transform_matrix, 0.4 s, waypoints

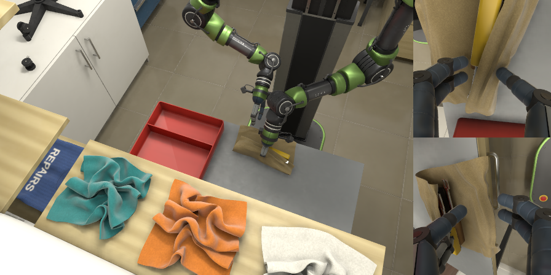R 255 -124 49, 49 4 -87, -87 3 -49, 40, tips 0 -29 145, 12 28 146, -12 28 147. L 373 -42 60, -4 -6 -100, 100 0 -4, 36, tips 0 27 145, 12 -26 147, -12 -26 147. Base. Camera 951 33 1183, -42 -24 -88, -38 92 -8
right matrix: -0.007 -0.872 0.489 0.255 -0.999 0.031 0.040 -0.124 -0.050 -0.488 -0.872 0.049; gripper: 0.040; thumb: 0.000 -0.029 0.145; index: 0.012 0.028 0.146; middle: -0.012 0.028 0.147
left matrix: -0.005 0.999 -0.043 0.373 0.998 0.002 -0.056 -0.042 -0.055 -0.043 -0.998 0.060; gripper: 0.036; thumb: 0.000 0.027 0.145; index: 0.012 -0.026 0.147; middle: -0.012 -0.026 0.147
base: 0.000 0.000 0.000

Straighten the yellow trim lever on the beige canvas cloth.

right matrix: -0.007 -0.872 0.489 0.255 -0.999 0.031 0.040 -0.124 -0.050 -0.488 -0.871 0.049; index: 0.012 0.027 0.146
left matrix: -0.003 1.000 -0.017 0.376 0.999 0.003 -0.049 -0.041 -0.049 -0.017 -0.999 0.057; gripper: 0.023; thumb: 0.000 0.021 0.144; index: 0.012 -0.019 0.145; middle: -0.012 -0.020 0.145
